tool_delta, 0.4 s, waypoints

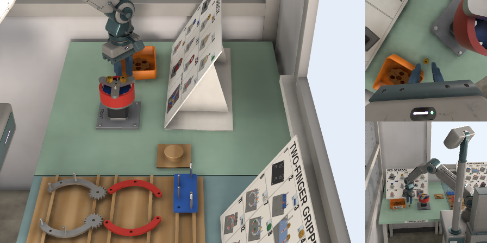R -177 1058 1488, 1 100 1, -71 1 -71, 28. Base. Camera 1104, 0 64 77, 100 0 0

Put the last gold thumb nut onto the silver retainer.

R500500535 B500500500
